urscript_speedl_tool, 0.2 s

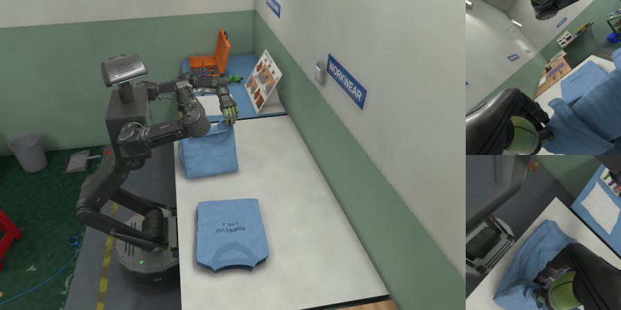R -259 931 1424, 9 91 -40, -20 41 89, 1, tips 14 33 125, 21 48 125, 5 50 126, -13 49 123, -28 49 109. L -45 932 1469, 17 88 -44, -21 47 86, 2, tips 15 -37 125, 21 -55 126, 2 -53 126, -13 -49 123, -28 -49 109. Base. Camera 1173, -1 61 79, 100 2 0

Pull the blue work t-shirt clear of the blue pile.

speedl(in_tool([0.002, 0.149, 0.002, 0.13, -0.01, 0.00]), a=5) # right
rq_move(255) # right
set_thumb([0.000, 0.000, 0.000]) # right
set_index([0.000, 0.000, 0.000]) # right
set_middle([0.000, 0.000, 0.000]) # right
set_ring([0.000, 0.000, 0.000]) # right
set_little([0.000, 0.000, 0.000]) # right
speedl(in_tool([0.001, 0.148, -0.008, 0.08, -0.02, 0.00]), a=5) # left
rq_move(255) # left
set_thumb([0.000, 0.000, 0.000]) # left
set_index([0.000, 0.000, 0.000]) # left
set_middle([0.000, 0.000, 0.000]) # left
set_ring([0.000, 0.000, 0.000]) # left
set_little([0.000, 0.000, 0.000]) # left
set_base([0.000, 0.000, 0.00])
